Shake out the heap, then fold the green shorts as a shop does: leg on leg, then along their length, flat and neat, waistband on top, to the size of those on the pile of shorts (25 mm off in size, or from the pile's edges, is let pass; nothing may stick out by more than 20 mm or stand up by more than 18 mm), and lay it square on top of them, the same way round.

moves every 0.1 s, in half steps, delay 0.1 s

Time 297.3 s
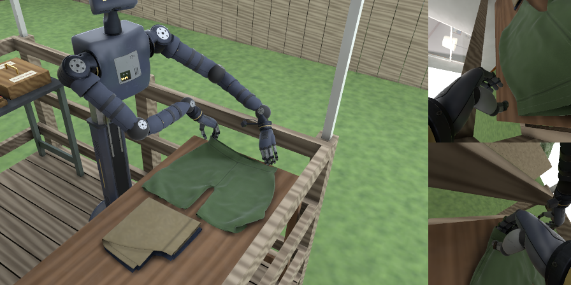C536 R498783653502600491597500526020t515529624i521565625m504564625r488565622l472567609e425727585 L568783607536591479526512596037t515479624i521428625m504428625r488428622l473425609e506716693

R507466504502500501500 L503464506
R507460504502498501500 L505458507e509478521
R510456503504498500500 L503456506500498500500e512476520
R510458503 L503458506e510480519
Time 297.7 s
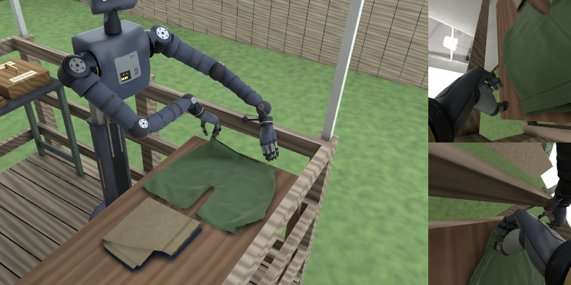C536 R499776653502600493596500527020t515529624i521565625m504564625r488565622l472567609e427724584 L569776609537591479526512596037t515479624i521428625m504428625r488428622l473425609e508712697

R508464502502500501500 L502464505e509484514
R505472503 L502472505
R504484502 L501484503
hold
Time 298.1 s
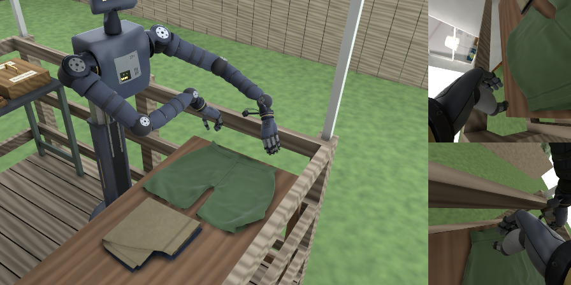C536 R501769654501600495596500527020t515529624i521565625m504564625r488565622l472567609e429722584 L569769610537591479525512596037t515479624i521428625m504428625r488428622l473425609e510709700

hold
hold
hold
R496492487503502499500t500499500m500501500r500501500l500501500 L496492500499498502500m500499500r500499500l500499500
R493486474503504499500t500498500i500501500m500502500r500502500l500502500 L494484499498496504500t500501500i500499500r500498500
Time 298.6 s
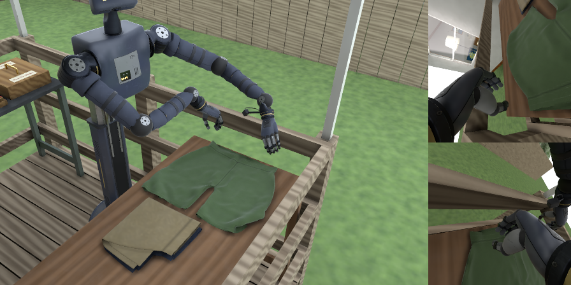C536 R501769654501600495596500526020t515529624i521565625m504564625r488565622l472567609e428722583 L569769610537591479525512596037t515479624i521428625m504428625r488428622l473425609e510709700

R491480466501506498500 L492478498500494504500
R490478463501506498500t500498500i500502500m500502500r500502500l500502500 L490476497500492504500t500502500i500498500m500498500r500498500l500498500
R488478458501508498500e489496460 L489474499500492504500
R487476455501508498500t500498500i500503500m500502500r500503500l500503500 L488474501500492504500t500502500i500498500m500498500r500498500l500498500
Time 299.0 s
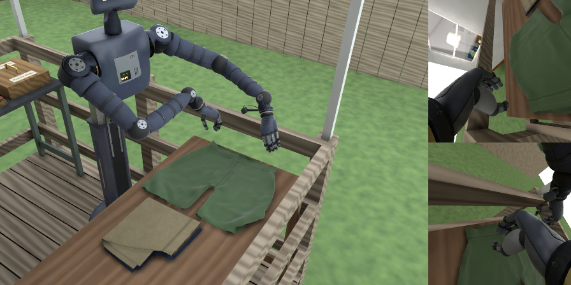C536 R499765646503600496598498522024t515527624i521566625m504567625r488567622l472569609e426722576 L567765610535592481520513597039t515480624i521426625m504426626r488425622l473424609e510707703

R487474451504508497500t500498500m500502500l500502500 L487470500499492506500
R487472446504510497500t500497500i500503500m500503500r500503500l500503500e481488450 L487470500501490507500t500502500i500498500m500498500r500498500l500498500
R486472441502510496500e482482448 L485470499501490507500
R485474438502510496500t500496500i500503500m500503500r500503500l500503500e475488449 L485468499499490506500t500503500i500498500m500498500r500498500l500497500
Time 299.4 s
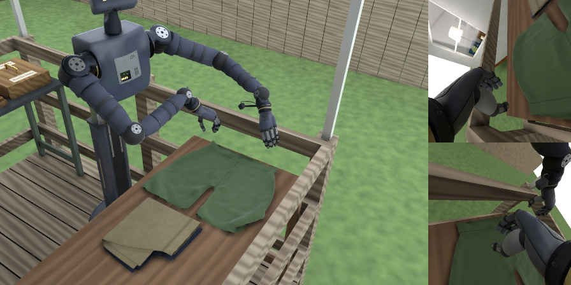C536 R497759635505600498599495515030t515525624i521569625m504569625r488570622l472572609e422720565 L564759610532593483512514598043t515482624i521424625m504424626r488423622l473422609e511703706

R485476434504512497500 L482470500501488507500i500498500m500498500
R484478431504512497500t500496500i500504500m500504500r500503500l500504500 L482472504501488507500t500503500i500497500m500497500r500497500l500498500
R483484428504512497500r500503500 L481476506500488509500
R482490425502512496500t500497500 L481480506500486509500
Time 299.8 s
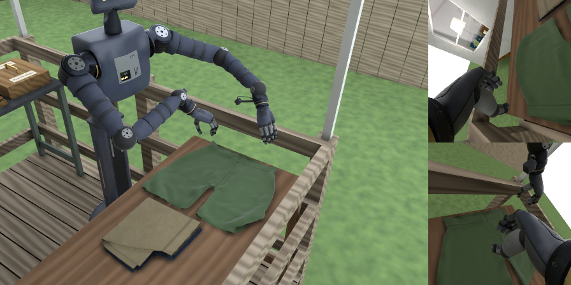C536 R493755620508600500600492506037t515521624i521573625m504573625r488573622l472576609e414719554 L561753610528595486503514599049t515485624i521421625m504421626r488421622l473419609e511700710

R483494424501514498500i500501500m500501500 L482482509498486508500
R485496420501518498500i500501500m500501500r500501500l500501500e459494458 L479484509498486508500
R484498417498518499500 L478486511499484506500
R484498417498518499500i500501500m500501500r500501500l500502500 L478488511499484506500
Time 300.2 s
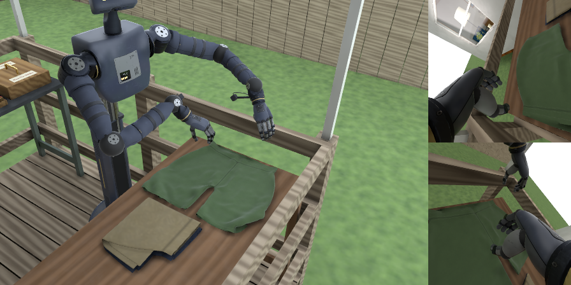C536 R490754603510600500599490494041t515519624i521575625m504575626r487575622l472577609e404718545 L556750612524596488491515598050t515486624i521421625m504420626r488420622l473419609e511698714

R486500418499520497500i500501500 L478488511500484509500e497486519
R487500417499520497500t500499500i500501500m500501500r500501500 L477486510500486509500
R486500414498518499500i500501500 L477486513499486506500
R485502416498518499500t500498500i500501500m500501500r500501500l500501500 L475490514499484506500
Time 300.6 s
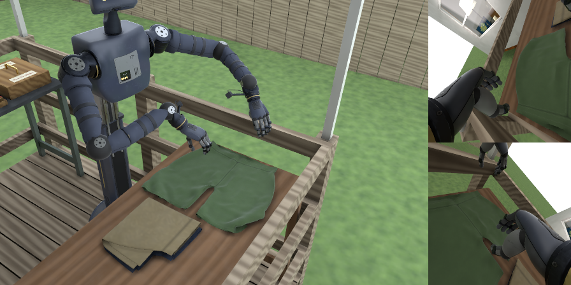C536 R487754584511599498597489480042t515518624i521576625m504576626r487576622l472579609e394717538 L551747615520598490479515597050t515486624i521421625m504420626r488420622l473419609e510696718

R487500417499520497500e461488475 L475490514500484509500
R489500418499520497500i500501500m500501500r500501500 L475490514500486509500
R491502418499518497500 L475490514499486506500
R490504420498518499500t501499500i500501500m500501500r500501500l500501500 L476492515499486506500
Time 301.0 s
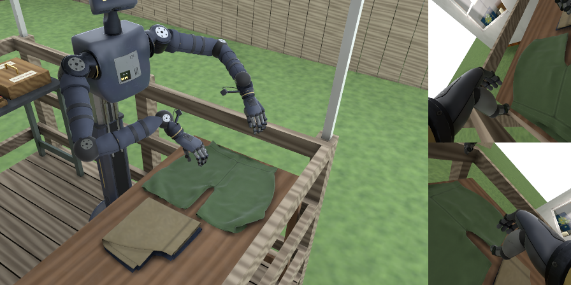C536 R484755566512599496593487466045t514517624i521577625m504577626r487577622l472579609e385715534 L546746618515598491467514593050t515486624i521421625m504420626r488420622l473419609e509695722

R489504422498518499500 L476492512501486507500
R491502426499516497500i500501500m500501500r500501500 L476494512501486507500
R492504428499514497500t500499500 L477494513499488506500
R493504431498516499500i500501500m500501500r500501500l500501500e480488490 L477494513499488506500
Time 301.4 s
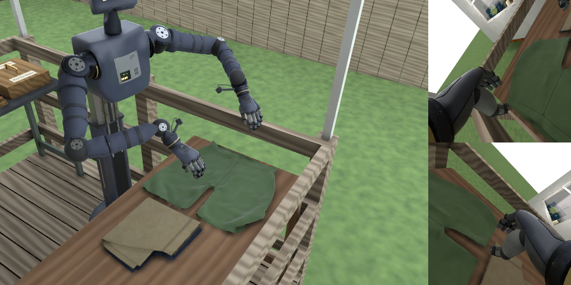C536 R482756549513599494588486455046t515516624i521578625m504578626r487578622l472580609e379713531 L540745621511599492456512589050t515486624i521421625m504420626r488420622l473419609e507694725

R493504435498514499500 L477496513500488504500
R494504438499514497500 L477496513500490504500
R496506444499512497500 L481496510499490506500
R496504446498512499500t500499500i500501500m500501500r500501500 L482496509500490504500
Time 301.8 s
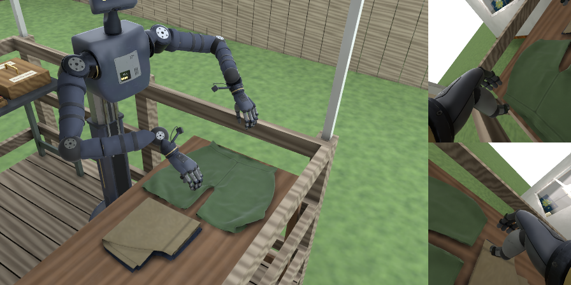C536 R481758535513599492583485446048t515516624i521578625m504578626r487579622l472581610e376711530 L535744624508599492448511585050t515486624i521421625m504420626r488420622l473419609e506694728

R496504451498510499500 L484498510500492504500
R497504458499510497500 L484498510500494504500
R496504464498508499500 L486498509501494503500
R498502470500506500500 L487498507499494502500
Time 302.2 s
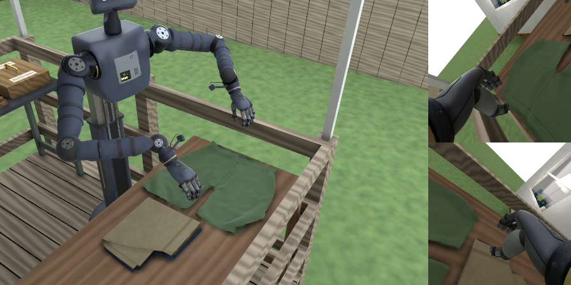C536 R481759525513599490578483440049t515515624i521579625m504579626r487579622l472581610e375711530 L532744626505600492443509582050t515486624i521421625m504420626r488420622l473419609e505693730

R499500481500504500500
R499498493
hold
hold
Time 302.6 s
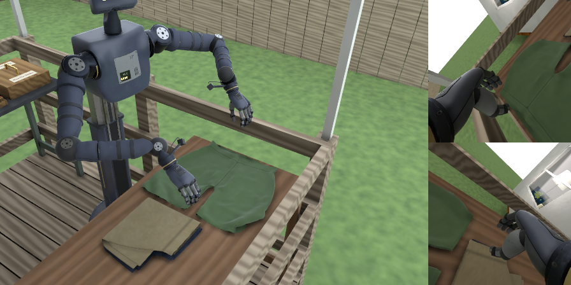C536 R480760521513599490577483438049t515515624i521579625m504579626r487579622l472581610e375711529 L531744626505600492441509580050t515486624i521421625m504420626r488420622l473419609e505693730

hold
B501500500
B510500500
B524500500
L505500496502500501500 B536500500
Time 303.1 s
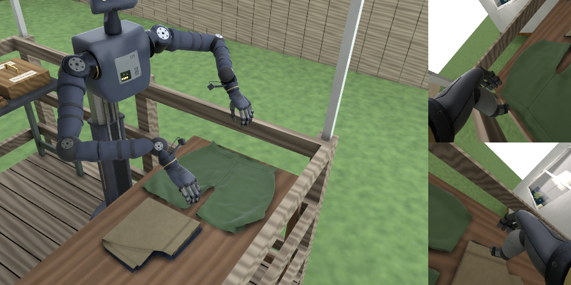C536 R483758519514598489577483438049t515515624i521579625m504579626r487579622l472581610e378711526 L533743624506599492441510580050t515486624i521421625m504420626r488420622l473419609e509693727

B539500499
B531500499
B515500500
hold
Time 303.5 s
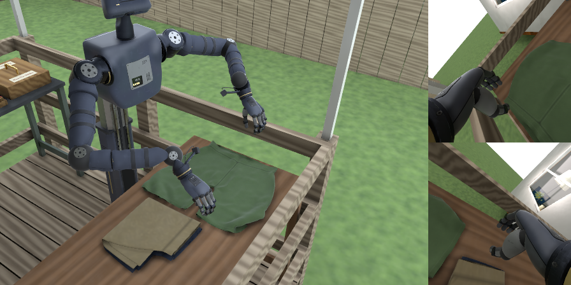C536 R496761508512599490577485438049t515515624i521579625m504579626r487579622l472581610e388711518 L546745613504600494441508581050t515486624i521421625m504420626r488420622l473419609e519693719

hold
hold
hold
hold
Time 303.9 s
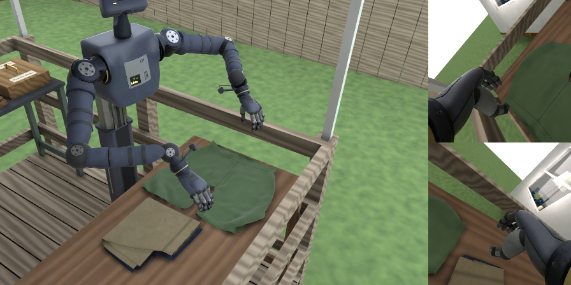C536 R492758512514598489577482438049t515515624i521579625m504579626r487579622l472581610e388711519 L542743617506600492441510580050t515486624i521421625m504420626r488420622l473419609e518693719

hold
hold
hold
hold
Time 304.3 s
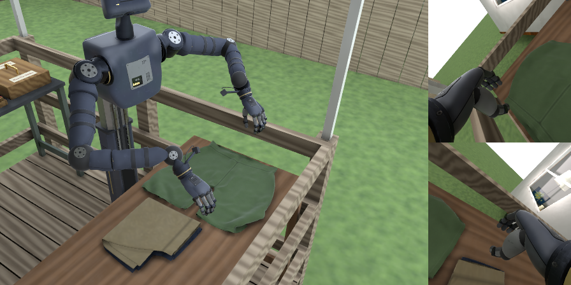C536 R494760510513599490577484438049t515515624i521579625m504579626r487579622l472581610e388711519 L544744615505600493441509580050t515486624i521421625m504420626r488420622l473419609e518693719

hold
hold
Re501506498 L504500497e500506500
Re499510497 Le502510501
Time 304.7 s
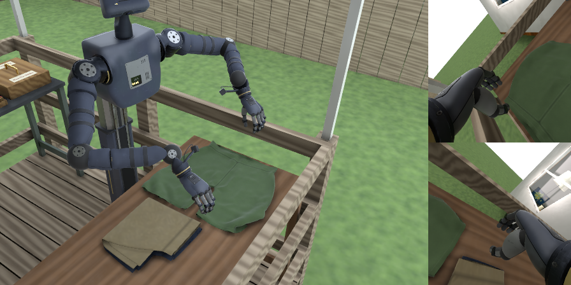C536 R494760510513599490577484438049t515515624i521579625m504579626r487579622l472581610e388711518 L544744615505600493441509580050t515486624i521421625m504420626r488420622l473419609e518693719

Re500512496 Le502514501
Re500514496 Le502516501
R500496500e501518494 L500496500e503520499
Re501520494 Le503522499
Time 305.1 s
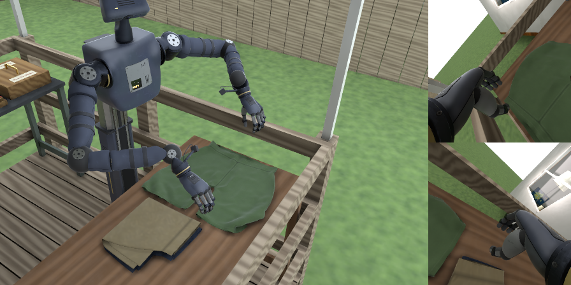C536 R493759510513599489577483438049t515515624i521579625m504579626r487579622l472581610e388715517 L543744615505600493441509580050t515486624i521421625m504420626r488420622l473419609e519697719

Re501522494 Le503526499
Re501524494 L500496500e504528497
Re504524493 Le504530497
Re504524493 Le504530497
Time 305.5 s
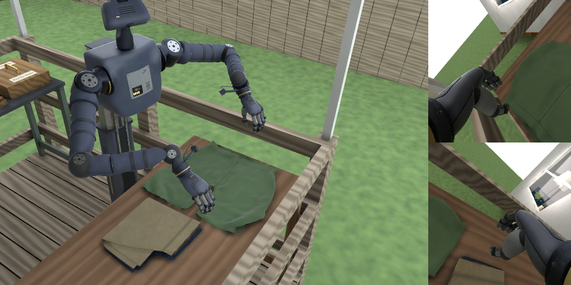C536 R493759510513599489577483438049t515515624i521579625m504579626r487579622l472581610e388720516 L544744615505600493441509580050t515486624i521421625m504420626r488420622l473419609e519703719

Re504526493 Le504530497
Re504526493 Le505532496
Re504526493 Le505532496
Re505526494 Le505534494
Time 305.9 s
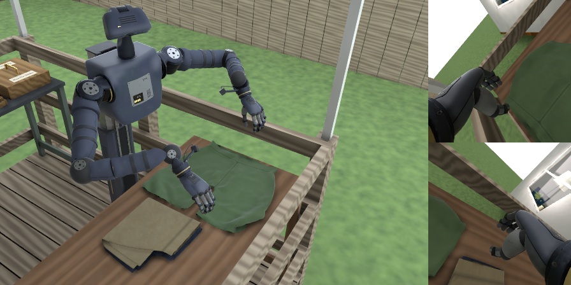C536 R494759510513599489577483438049t515515624i521579625m504579626r487579622l472581610e389725514 L544744615505600493441509580050t515486624i521421625m504420626r488420622l473419609e520710718

R500498500e505526496 Le505532494
Re505522496 Le505528494
Re505518496 L500500500e505524496
Re504516497 Le503522495
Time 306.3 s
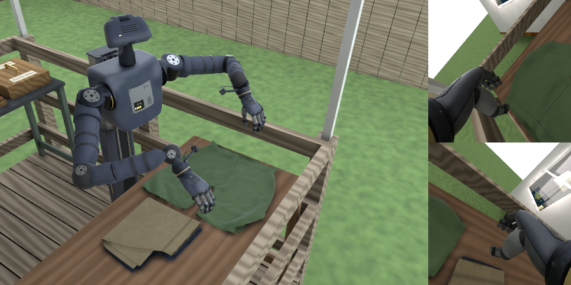C536 R494759510513599489577483438049t515515624i521579625m504579626r487579622l472581610e390730513 L544744615505600493441509580050t515486624i521421625m504420626r488420622l473419609e522716717

R500498500e503514499 Le502518496
R500500500e503510499 Le502512496
Re501508498
hold
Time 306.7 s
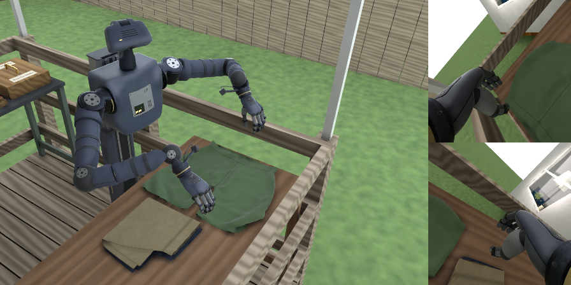C536 R494760510513599489577483438049t515515624i521579625m504579626r487579622l472581610e391732513 L544744615505600493441509580050t515486624i521421625m504420626r488420622l473419609e522719716

hold
hold
hold
hold
Rt513505501i501509500m500503500r500501500
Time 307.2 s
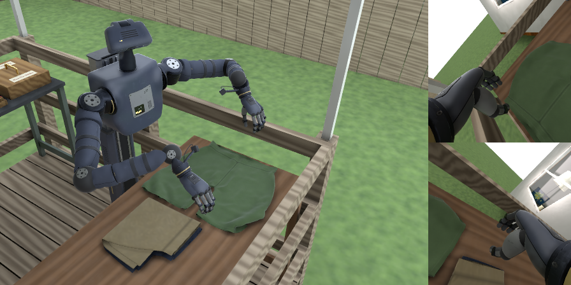C536 R494760510513599489577483438049t515515624i521579625m504579626r487579622l472581610e391732513 L544744615505600493441509580050t515486624i521421625m504420626r488420622l473419609e522719716

Rt538525495i502528496m500517503r500511501l499503499
Rt552547480i504551482m500547496r498528498l496514496
Rt541564463i504548477m500564480r496549488l492525490
Rt505567454i503532480m500552475r496551477l490534481
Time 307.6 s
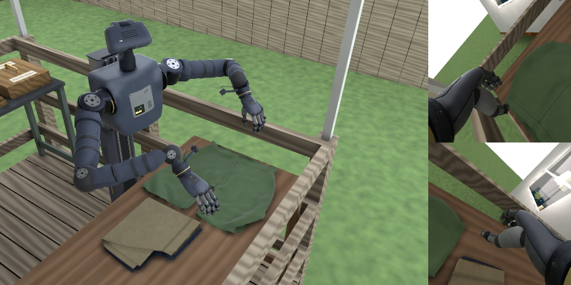C536 R494760510513599489577483438053t569557607i525626612m504624623r486608620l468594606e391732513 L544744615505600493441509580050t515486624i521421625m504420626r488420622l473419609e522719716

Rt487547467i502512491r497535479l492527481
Rt487523483i501506494m501509492
Rt494505497i498495505m500497503r500503497
Rt497488509i491467522m499462521r500482513l500496504
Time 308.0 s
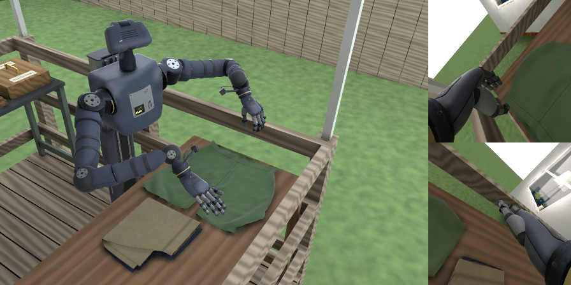C536 R494760510513599489577483438028t559602575i526639602m504651604r483643600l460621587e391732513 L544744615505600493441509580050t515486624i521421625m504420626r488420622l473419609e522719716

Rt490473513i490434527m500413510r504430517l505462517
Rt479460510i494424517m502404474r507403485l514426502
Rt468454497i499442503m503435453r507422452l516427471
Ri501472497m502476463r504465454l506456460
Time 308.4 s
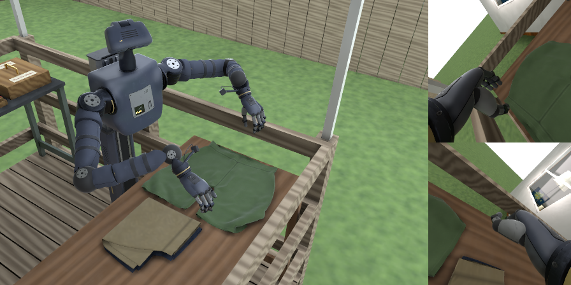C536 R494760510513599489577483438000t538565587i516561628m505548592r489545592l472550591e391732513 L544744615505600493441509580050t515486624i521421625m504420626r488420622l473419609e522719716

Rt486481494i500491498l504489470
Rt494494498m500498493r500499493l503500489
Rt497497498i500496499r500501495l502500495
R512500502i501496499m500500497r500501496
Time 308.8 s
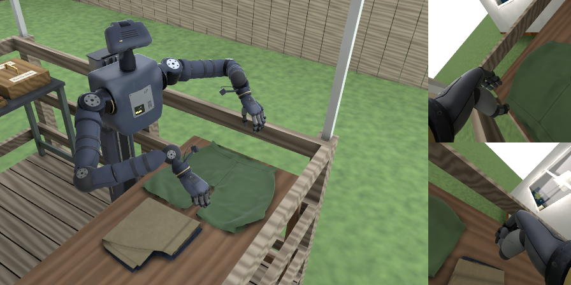C536 R494760510513599489577483438000t522545581i517552626m506543575r490540568l477539561e391732513 L544744615505600493441509580050t515486624i521421625m504420626r488420622l473419609e522719716

R529504506498502499500
R541508508498504499500
R549512510498504499500
R554516510499504497500
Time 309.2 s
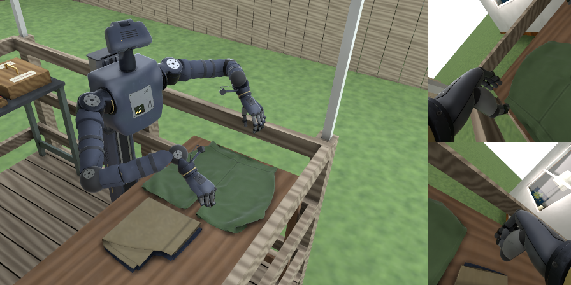C536 R502762512513598488575483436000t521544580i518548625m506544575r490540566l478538560e399734515 L544744615505600493441509580050t515486624i521421625m504420626r488420622l473419609e522719716

R557522512497504496500
R559526513497504496500
R559530513497506496500
R557536512497506496500
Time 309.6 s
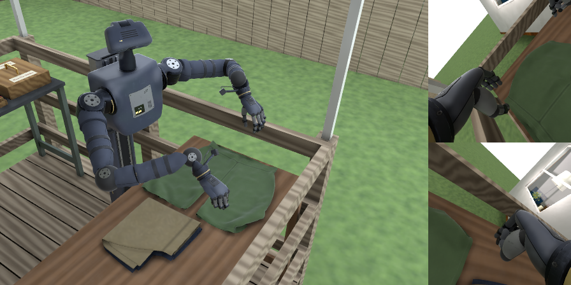C536 R515768514515598487573480434000t521544580i518548625m506544575r490540566l478538560e411737521 L544744615505600493441509580050t515486624i521421625m504420626r488420622l473419609e522719716

R556540513496506495500
R553542512495506497500
R548544512497506496500e543512534
R542546511497506496500e535512532
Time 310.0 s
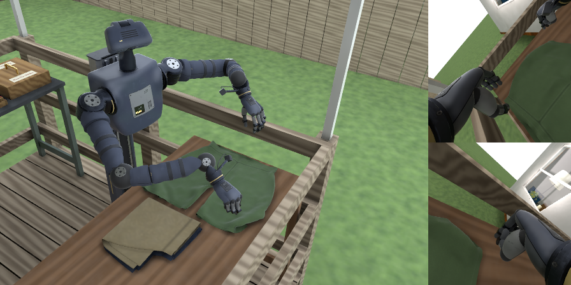C536 R526777517516597484569477431000t521544580i518548625m506544575r490540566l478538560e421740528 L544744615505600493441509580050t515486624i521421625m504420626r488420622l473419609e522719716

R536544510496506495500e533514533
R529544509
R526542507499502497500
R520542506498502499500
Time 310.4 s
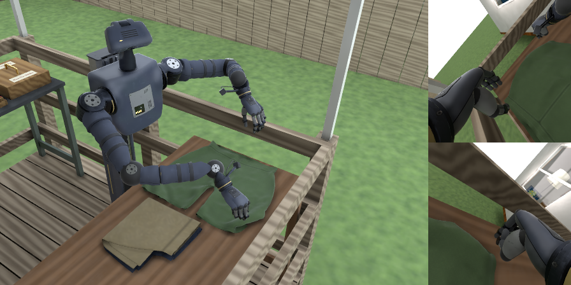C536 R534787518517597482567475430000t521544580i518548625m506544575r490540566l478538560e428743535 L544744615505600493441509580050t515486624i521421625m504420626r488420622l473419609e522719716

R515540506
R510534503
R508528502
R504516502
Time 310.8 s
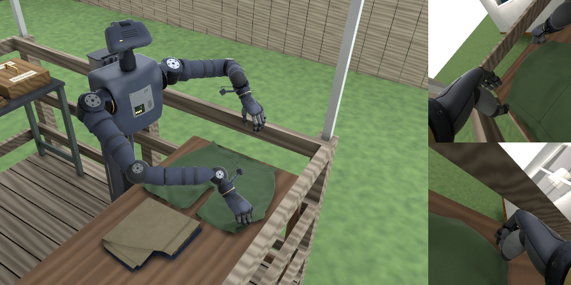C536 R536796519517597481566475430000t521544580i518548625m506544575r490540566l478538560e431746540 L544744615505600493441509580050t515486624i521421625m504420626r488420622l473419609e522719716

hold
hold
hold
R500500500
R500502500
